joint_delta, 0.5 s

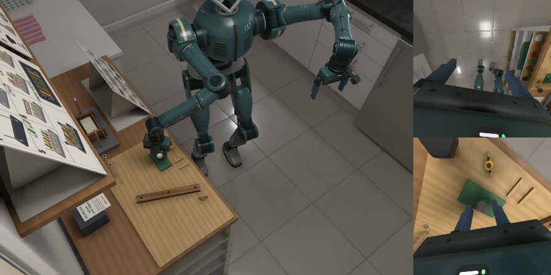R joints 90 -16 112 105 96 69 120, 372 -440 55, 0 0 -100, 51 86 1, 42. L joints 129 26 -119 65 124 -97 32, 540 209 391, 0 0 -100, 0 -100 0, 110. Torso joints 406. Base. Camera 1265 -565 1403, -55 21 -81, 35 94 1

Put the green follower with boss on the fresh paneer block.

R482505512487518486502500 B500500500
